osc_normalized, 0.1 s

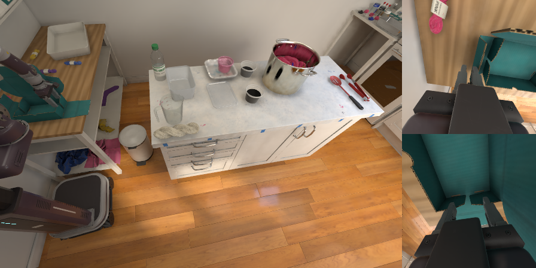R 454 -169 84, 1 0 -100, 100 -7 1, 65. L 471 125 129, 1 0 -100, -8 -100 0, 14. Base. Camera -510 -816 907, 51 -18 -84, -27 -96 4

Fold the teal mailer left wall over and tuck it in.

[0.000, 0.000, 0.000, 0.000, 0.000, 0.000, -0.38, -0.008, -0.086, 0.014, 0.000, -0.005, 0.001, 0.28, 0.000, 0.000, 0.000]
